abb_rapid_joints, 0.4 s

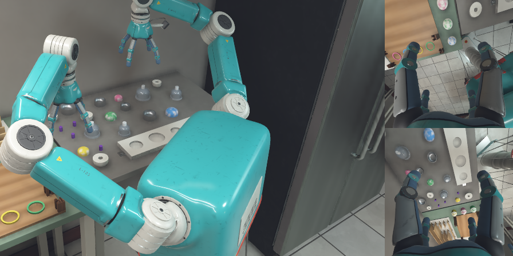R joints 124 80 -85 90 -59 111 131, 418 -342 329, 0 0 -100, 0 100 0, 126, tips 0 -72 123, 72 0 123, 0 72 123, -72 0 123. L joints 118 42 -67 85 -62 107 -15, 412 76 302, 0 0 -100, 0 -100 0, 126, tips 0 73 123, 73 0 123, 0 -73 123, -73 0 123. Torso joints 359. Base. Camera -250 912 1023, 28 -78 -57, -91 -39 10
T_ROB_R: MoveAbsJ [124.0,79.5,-85.3,90.3,-58.5,110.8,130.9], vmax, fine, tool0;
T_ROB_R: g_MoveTo 126.1;
T_ROB_R: Set_thumb [0.0,-71.8,123.3];
T_ROB_R: Set_index [71.6,0.0,123.4];
T_ROB_R: Set_middle [0.0,71.6,123.4];
T_ROB_R: Set_ring [-71.6,0.0,123.4];
T_ROB_L: MoveAbsJ [117.6,41.9,-66.5,85.1,-61.7,106.9,-14.6], vmax, fine, tool0;
T_ROB_L: g_MoveTo 126.1;
T_ROB_L: Set_thumb [0.0,72.7,123.1];
T_ROB_L: Set_index [72.8,0.0,123.1];
T_ROB_L: Set_middle [0.0,-72.8,123.1];
T_ROB_L: Set_ring [-72.8,0.0,123.1];
Set_torso [359.0];
Set_base [0.0,0.0,0.0];

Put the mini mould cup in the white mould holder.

T_ROB_R: MoveAbsJ [116.6,81.7,-86.5,91.6,-63.3,104.6,122.9], vmax, fine, tool0;
T_ROB_R: g_MoveTo 97.8;
T_ROB_R: Set_thumb [0.0,-55.7,122.6];
T_ROB_R: Set_index [52.5,0.0,122.7];
T_ROB_R: Set_middle [0.0,52.5,122.7];
T_ROB_R: Set_ring [-52.5,0.0,122.7];
Set_base [-0.2,0.0,0.0];
